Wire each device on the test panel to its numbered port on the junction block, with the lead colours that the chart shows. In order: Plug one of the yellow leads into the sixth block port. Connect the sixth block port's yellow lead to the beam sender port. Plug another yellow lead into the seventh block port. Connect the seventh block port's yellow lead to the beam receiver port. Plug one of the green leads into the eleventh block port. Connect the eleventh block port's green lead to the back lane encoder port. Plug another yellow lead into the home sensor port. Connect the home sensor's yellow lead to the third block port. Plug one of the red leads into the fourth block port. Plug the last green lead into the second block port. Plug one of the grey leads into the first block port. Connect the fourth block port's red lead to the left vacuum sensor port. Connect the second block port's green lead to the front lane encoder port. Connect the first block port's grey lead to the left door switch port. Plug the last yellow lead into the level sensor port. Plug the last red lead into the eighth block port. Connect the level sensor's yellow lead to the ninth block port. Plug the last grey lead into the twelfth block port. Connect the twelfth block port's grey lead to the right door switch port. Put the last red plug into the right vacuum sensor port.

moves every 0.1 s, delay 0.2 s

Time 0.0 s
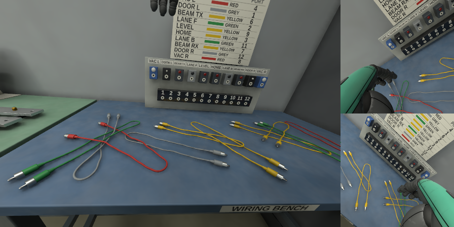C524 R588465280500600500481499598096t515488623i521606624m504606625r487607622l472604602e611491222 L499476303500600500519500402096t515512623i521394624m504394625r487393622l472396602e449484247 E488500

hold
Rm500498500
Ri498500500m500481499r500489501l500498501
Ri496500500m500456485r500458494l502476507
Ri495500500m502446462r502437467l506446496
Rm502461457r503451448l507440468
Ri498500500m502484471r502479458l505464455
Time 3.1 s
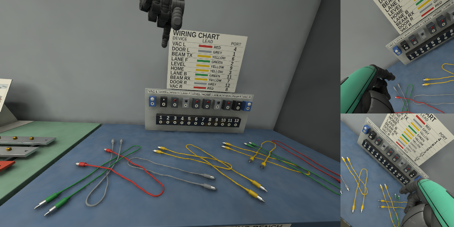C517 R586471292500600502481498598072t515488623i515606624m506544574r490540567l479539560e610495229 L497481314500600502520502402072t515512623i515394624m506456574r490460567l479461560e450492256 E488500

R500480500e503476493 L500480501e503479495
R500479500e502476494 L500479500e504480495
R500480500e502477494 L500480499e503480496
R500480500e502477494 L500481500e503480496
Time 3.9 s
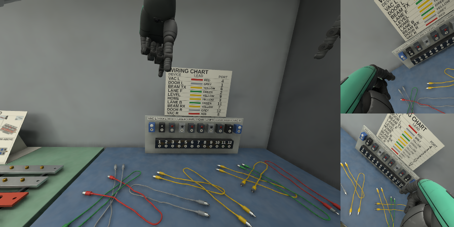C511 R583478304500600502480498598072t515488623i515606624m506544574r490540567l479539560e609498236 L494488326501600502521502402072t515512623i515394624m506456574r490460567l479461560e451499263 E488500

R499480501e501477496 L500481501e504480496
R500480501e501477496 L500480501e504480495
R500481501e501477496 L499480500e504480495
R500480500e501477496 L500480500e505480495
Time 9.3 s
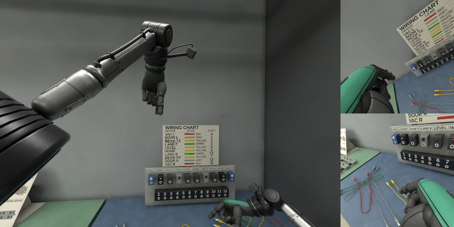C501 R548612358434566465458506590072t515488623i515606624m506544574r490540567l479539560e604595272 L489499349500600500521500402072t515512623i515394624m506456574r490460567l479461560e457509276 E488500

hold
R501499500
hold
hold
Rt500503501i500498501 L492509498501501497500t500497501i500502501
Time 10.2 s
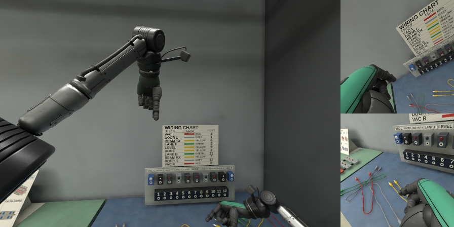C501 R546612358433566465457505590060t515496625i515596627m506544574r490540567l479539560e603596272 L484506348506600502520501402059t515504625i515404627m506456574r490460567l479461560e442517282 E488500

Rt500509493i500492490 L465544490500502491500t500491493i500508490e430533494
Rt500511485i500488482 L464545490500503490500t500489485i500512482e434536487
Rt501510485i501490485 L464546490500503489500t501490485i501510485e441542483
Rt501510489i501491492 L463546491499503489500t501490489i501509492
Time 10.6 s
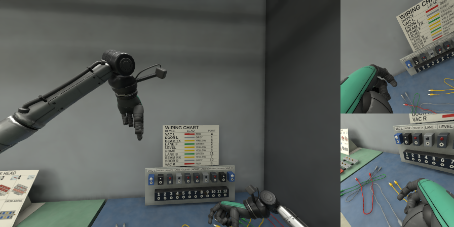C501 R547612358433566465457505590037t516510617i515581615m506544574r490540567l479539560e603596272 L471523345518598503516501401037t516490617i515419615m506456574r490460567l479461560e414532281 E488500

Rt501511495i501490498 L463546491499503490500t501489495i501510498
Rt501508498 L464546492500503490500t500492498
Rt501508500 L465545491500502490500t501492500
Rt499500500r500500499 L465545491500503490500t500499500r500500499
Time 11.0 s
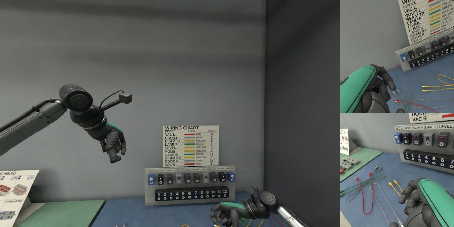C501 R546613358433566464457505590019t517523606i517569607m506544574r490540567l479539560e603596272 L456542341532595503512499401019t517477606i517431607m506456574r490460567l479461560e395551271 E488500

Rt499503498i501493497m500500498r500500497l500501498 L464545491500503490500t500497498i501507497m500500498r500500497l500500498
Rt500498500i500497501m501500500r500500499l500501500 L464545491500503490500t500502500i500503501m501500500r500500499l501500500
Rt501503500i500499501m500500501r500500501 L465545492500502490500t500498500i500499501m500500501r500500501
Rt501505499i501496499m499500500r500501500l500499500 L465545492500502490500t501494499i501505499m500500499r500500499l500500499
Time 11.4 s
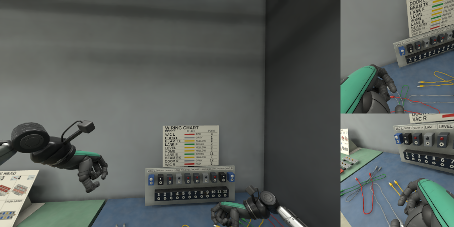C501 R547613358433566465457505590013t516526606i518564606m506544573r490540565l479539559e603596272 L442561338545589502508498400013t517474605i518436606m506456573r490460565l479461559e383566254 E488500

Rt501512496i502489495m500500497r500500497l500500497 L465546492499503490500t500498500i500499500m500500501r500500501l499500500
Rt500500501i499500500m500500501r500500501l500499500 L465546491499503490500t500498499i500503499m499500500r500499500l500500499
Ri499506502m500500502r500500502l500500501 L465546492500502490500t500502501i499497501m500500501r500500501l500500501
Rr500500502 L464545492500502490500t500501501
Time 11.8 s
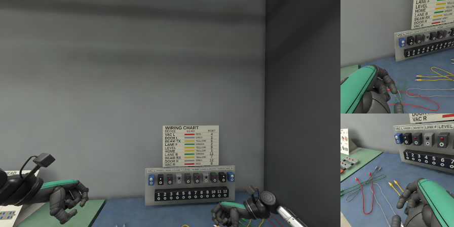C501 R547613358433566465457505590002t518534604i519558605m506543572r490540564l479539558e603596272 L428580334558582499504496400009t517471606i518436607m506457574r490460566l478461559e377572235 E488500

L464545492499503490500
L465546492499503490500
L466547492499502490500
L466546492500502491500
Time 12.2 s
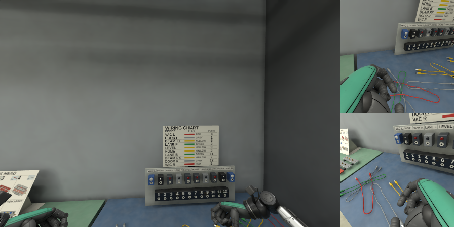C501 R546613358433566465457505590011t517528607i518566607m506543574r490540566l478539559e603596272 L414599331569572496499495400011t517472606i517434608m506457574r490460566l478461560e376575225 E488500

L474534493500502493500
L489517496
hold
L501499500
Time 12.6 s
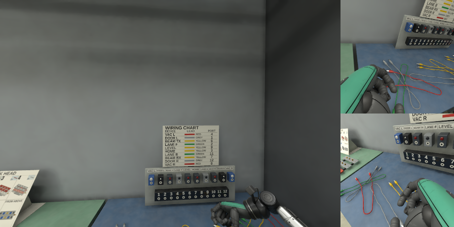C501 R547613358433566464457505590011t517528607i518566607m506543574r490540566l478539559e603596272 L404613328576565495497495400011t517472606i517434608m506457574r490460566l478461560e378581224 E488500

hold
B502498499
B507493498
B513486495
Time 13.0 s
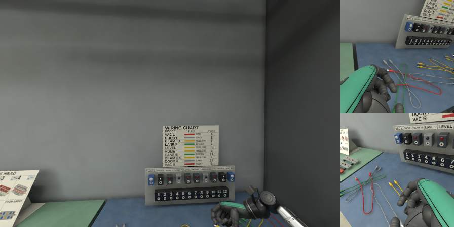C501 R547613358433566465457505590011t517528607i518566607m506543574r490540566l478539559e603596272 L404612328575565494497495400011t517472606i517434608m506457574r490460566l478461560e378581224 E488500

B520478493
B526471491
B532465489
B536461487
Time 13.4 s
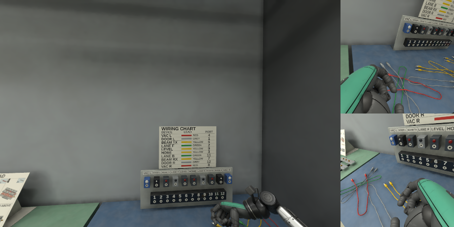C501 R547612358434566465457505590011t517528607i518566607m506543574r490540566l478539559e604596273 L404612329576565495497495400011t517472606i517434608m506457574r490460566l478461560e379581225 E488500

L501500501 B539457486
B541455485
B542453485
B542453485
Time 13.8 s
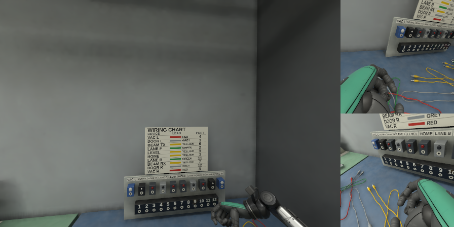C501 R547613358433566465457505590011t517528607i518566607m506543574r490540566l478539559e604596272 L404613328576565494497495400011t517472606i517434608m506457574r490460566l478461560e378581224 E488500

B541454485
B538458486
B535462487
B530467489
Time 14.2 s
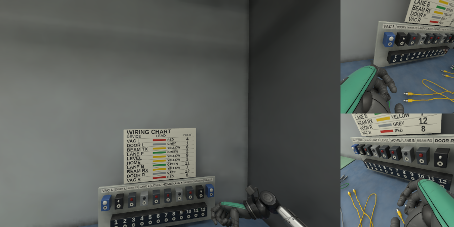C501 R546613358433565464457505590011t517528607i518566607m506543574r490540566l478539559e603596271 L404612328575566494497495400011t517472606i517434608m506457574r490460566l478461560e377581223 E488500

B525473491
B518480494
B512487496
hold
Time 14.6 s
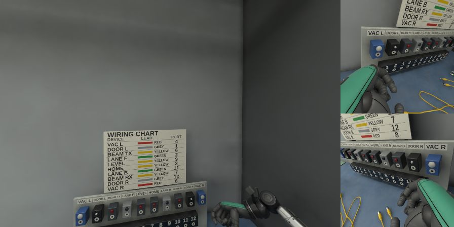C501 R546613358433565464457505590011t517528607i518566607m506543574r490540566l478539559e603596271 L404613328575566494497495400011t517472606i517434608m506457574r490460566l478461560e377581223 E488500

hold
hold
E502508
E508531
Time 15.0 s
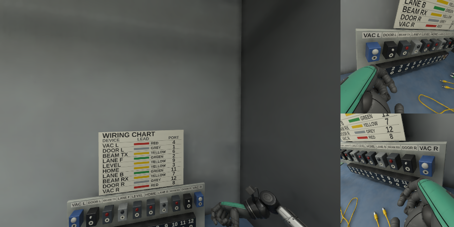C501 R547613358433566465457505590011t517528607i518566607m506543574r490540566l478539559e604596273 L404612328575565494497495400011t517472606i517434608m506457574r490460566l478461560e378581224 E488500

E517564
E526598
E533621
E534628
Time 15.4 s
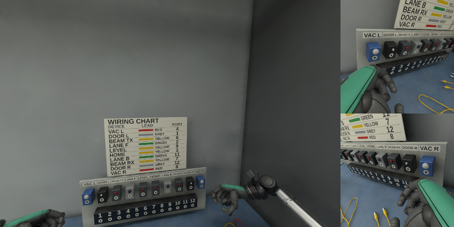C513 R553608354432565468462505592011t517528607i518566607m506543574r490540566l478539559e605591266 L409608332575565490492495400011t517472606i517434608m506457574r490460566l478461560e378576229 E491511

E531617
E524589
E514553
hold
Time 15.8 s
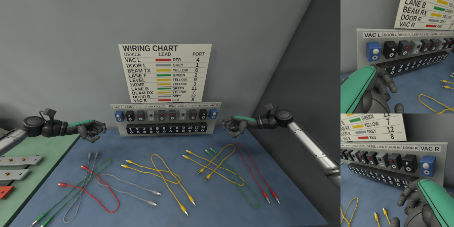C541 R569596349428566477474505596011t517528607i518566607m506543574r490540566l478539559e610579254 L423596345573565481479495402011t517472606i517434608m506457574r490460566l478461560e380564247 E499540

hold
hold
hold
hold
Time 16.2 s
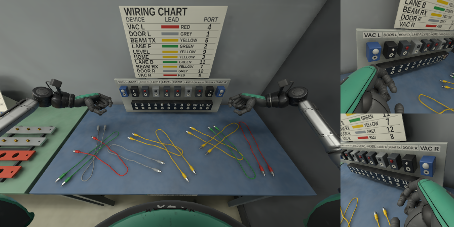C546 R572595348428566478476505597011t517528607i518566607m506543574r490540566l478539559e610578253 L426594347573565480477495403011t517472606i517434608m506457574r490460566l478461560e380563250 E500545

hold
Re503497500
R500499500e510487498
Re516478497
Re518473497
Re516474498
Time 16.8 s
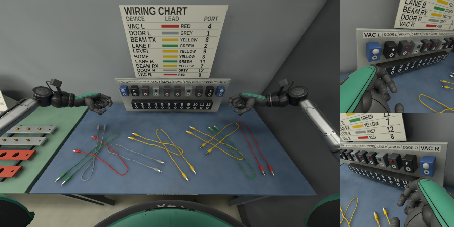C546 R571595348428566478476505597012t517528607i518566607m506543574r490540566l478539559e614573252 L426594347573565480477495403011t517472606i517434608m506457574r490460566l478461560e380563250 E500545

Re514474499
Re512475500
Re509478501
R501499500
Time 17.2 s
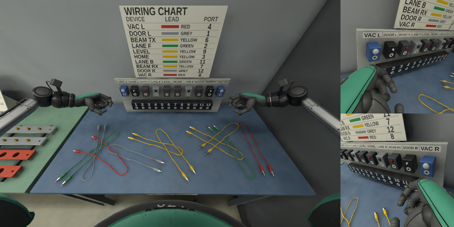C546 R571595348428566478475506597012t517528607i518566607m506543574r490540566l478539559e620562252 L426594347573565480477495403011t517472606i517434608m506457574r490460566l478461560e380563250 E500545

hold
hold
hold
R495501500500501500500t500499500
R474507499501504498500t500494500i499506500
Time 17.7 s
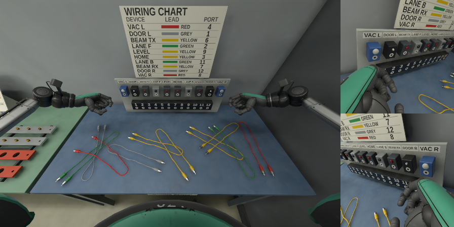C546 R572595348428565478476506597012t517528607i518566607m506543574r490540566l478539559e621559252 L426595347573565480477495403011t517472606i517434608m506457574r490460566l478461560e380563250 E500545

R450514498502508496500t498490501i498512500
R437517497501510495500t497488506i497516507e500501500
R434517496501511495500t497485512i498513514e497503507
R435517497502511496500t499488512i500507512
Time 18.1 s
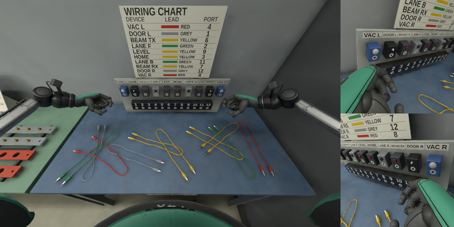C546 R558599348429568484483505598024t516520608i516575608m506543575r490540566l478539559e621560251 L426595347573565480477495403011t517472606i517434608m506457574r490460566l478461560e380563250 E500545

R434517497502510496500t499493507i501504506
R434517497502510496500i500503502
R434516497502511495500
R434516497502511495500t501500500
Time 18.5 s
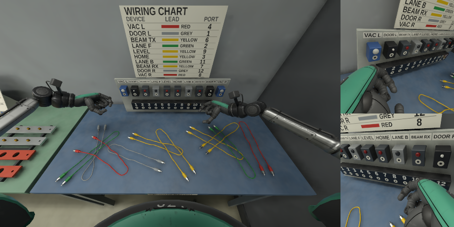C546 R531606346431572495497504600043t514507621i515586622m506543575r490540566l478539559e615567258 L426594347573565480477495403011t517472606i517434608m506457574r490460566l478461560e380563250 E500545

R434516497501511496500t501498501
R434517497501511496500
R434517497501511495500
R434518496500511495500t499500500
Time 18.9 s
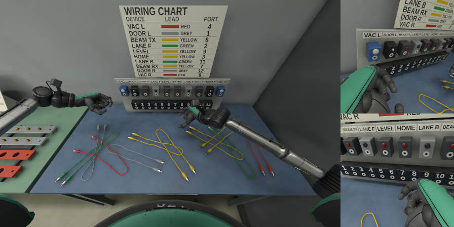C546 R504613345435576505512503599045t515506621i515588622m506543575r490540566l478539559e596586265 L426594347573565480477495403011t517472606i517434608m506457574r490460566l478461560e380563250 E500545

R434518496500511495500e431523512
R434518496500510495500e430514511
R435517496500510495500e430507509
R443520497500509495500e437502505
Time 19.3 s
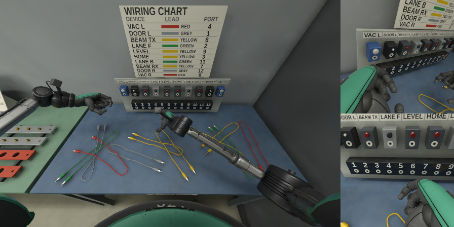C546 R477620344442580515526501596045t514506622i515588622m506543575r490540566l478539559e568596270 L426594347573565480477495403011t517472606i517434608m506457574r490460566l478461560e380562250 E500545

R454524498500507496500e449498503
R471530499e469494506
R485532501500502499500e486491510
R496522502e496494508
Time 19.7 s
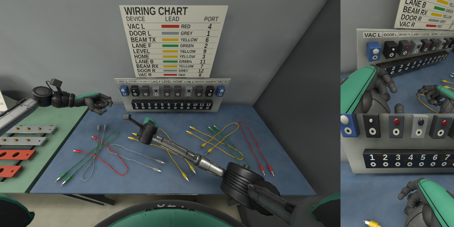C546 R456629344448583520537500593045t514506622i515588622m506543575r490540566l478539559e547595272 L426594347573565480477495403011t517472606i517434608m506457574r490460566l478461560e380562250 E500545

R500509501
hold
hold
hold
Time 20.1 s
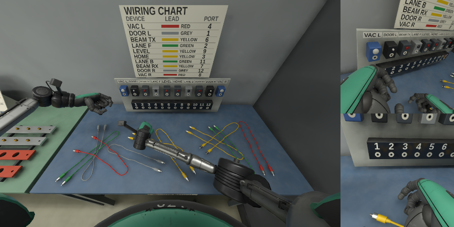C546 R453636344448583521538500593045t514506622i515588622m506543575r490540566l478539559e546593274 L426594347573565480477495403011t517472606i517434608m506457574r490460566l478461560e380562250 E500545

hold
hold
R501500501
hold
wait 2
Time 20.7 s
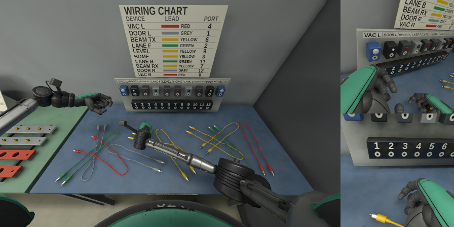C546 R453637344449583521538500593045t514506622i515588622m506543575r490540566l478539559e546593274 L426594347573565480477495403011t517472606i517434608m506457574r490460566l478461560e380562250 E500545

R493504509e492490510
R487509519501501500500e482481519
R486511521501502500500e478479519
R489514516e481484513
R494514508e487489508
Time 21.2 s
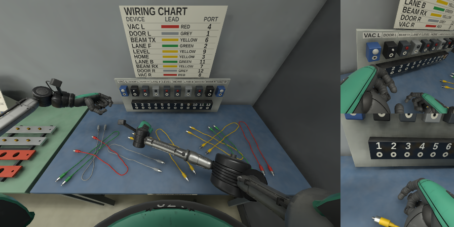C546 R450639349449583522538499592045t514506622i515588622m506543575r490540566l478539559e540588279 L426594347573565480477495403011t517472606i517434608m506457574r490460566l478461560e380563250 E500545

R498512500e493492505
R497507492e498495504
R495502487t501501498i500497496e499499501
R494502486t501505492i501492487e499502498
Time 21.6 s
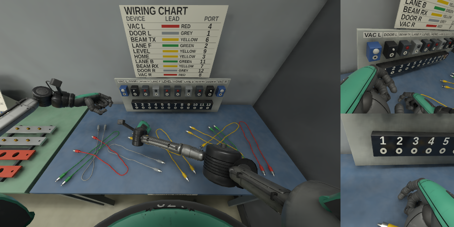C546 R447645352449583522539500592045t514506622i515588622m506543575r490540566l478539559e536584282 L426594347573565480477495403011t517472606i517434608m506457574r490460566l478461560e380563250 E500545

R495501490t500511485i501489486
R497500494t501511488i501490491
Rt501509493i501490497
Rt501508498
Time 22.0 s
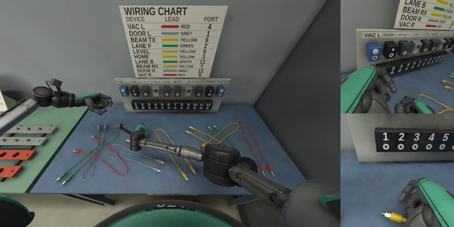C546 R445646347449583522539500592030t516516610i516577609m506543575r490540566l478539559e536585281 L426594347573565480477495403011t517472606i517434608m506457574r490460566l478461560e380563250 E500545

R501500500t501509500i501495500
R501500500t500504500i500499500
R501500500t500499499i501495498m500500499r500500499
Rt500497500i500498500m501500500r500501500
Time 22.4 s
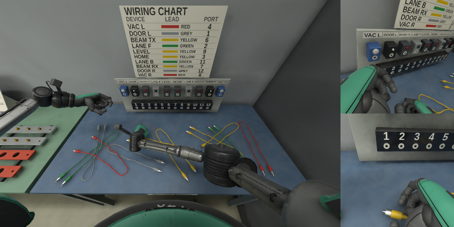C546 R445646346449583522539500592015t517526607i517569608m506543575r490540566l478539559e536585281 L426594347573565480477495403011t517472606i517434608m506457574r490460566l478461560e380563250 E500545

R501500500t500502500i500498501m501500500r500500501
Rt500502500i500500501m500500501r500500501
Rt501508497i502492497m499500498r500500498l501500499
R500501500t500501500i500499500m499500500r500500499l501500500
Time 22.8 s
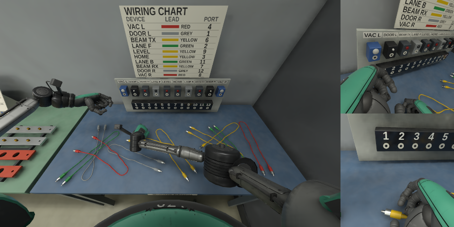C546 R445646347449583522539500592014t517526607i517566608m507543574r490540566l478539559e537585281 L426594347573565480477495403011t517472606i517434608m506457574r490460566l478461560e380563250 E500545

R499502501t500503499i500497499m500500499
R498504501t500498501i499504501m500500501r500500501l500500501
R497506501
R496508501
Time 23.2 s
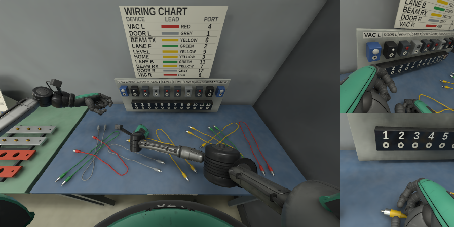C546 R445646347449583522539500592008t517530605i518563607m506543573r490540566l479539559e536585281 L426594347573565480477495403011t517472606i517434608m506457574r490460566l478461560e380563250 E500545

R496508502
hold
hold
R500502500
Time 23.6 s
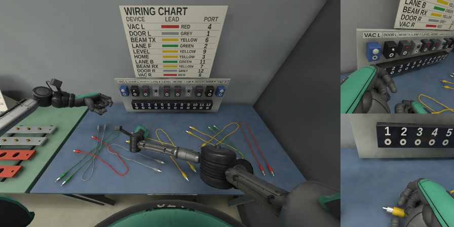C546 R443649348449583522539500592011t517529606i518566607m506543573r490540566l479539560e532584280 L426594347573565480477495403011t517472606i517434608m506457574r490460566l478461560e380563250 E500545

Rt500504501i500495501
hold
Ri501495500
Rt500502500i501494500
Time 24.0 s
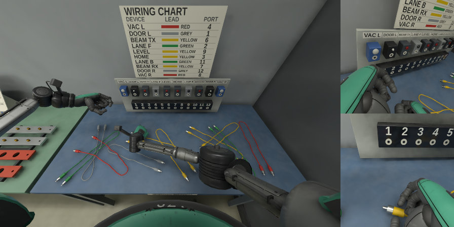C546 R443649348449583522539500592008t518530606i518564608m506543573r490540566l479539560e532584280 L426594347573565480477495403011t517472606i517434608m506457574r490460566l478461560e380563250 E500545

hold
Rt499498500i500495500
Rt500505497i501493496m500501500r500500499l500500499
Rt501513494i503487492m500500497r500500497l500500497
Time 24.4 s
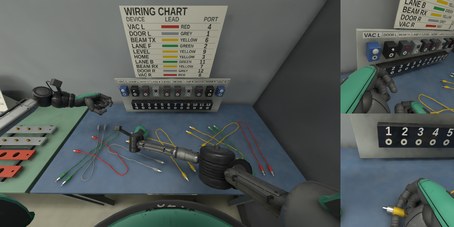C546 R443649348449583522539500592004t518532607i518559609m506543573r490540566l479539560e532584280 L426594347573565480477495403011t517472606i517434608m506457574r490460566l478461560e380563250 E500545

R500500500t502519490i504483488l501500497
R500496500i504483489m500500497r500500497
R500489500t501516492i503485491m500500497r500500497l501501498
R500482500t501511495i502489494m500500497r500500497l501500498e508496508
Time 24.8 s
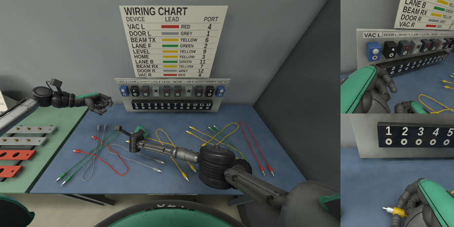C546 R444649347449583522539500592001t518534605i519556607m506543571r490540563l479539557e533584280 L426594347573565480477495403011t517472606i517434608m506457574r490460566l478461560e380563250 E500545

R500476500t501507497i502492496m500500497r500500497l500500498e510490514
R500472500t501508496i502491495m500500497r500500497l500500498e510489514
R500476500m500500497l500500498e507492510
R500487500t501511495i502489494m500500497r500501497l500501498
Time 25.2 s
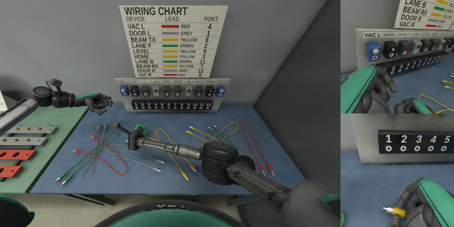C546 R443641347449583522539500592001t518534606i519557608m506544567r490540560l479539554e536581284 L426594347573565480477495403011t517472606i517434608m506457574r490460566l478461560e380562250 E500545

Rt501510495m500501498l500501498
Rt500508496i499491495
Rt502508496m500501499r499501499l500501499
hold
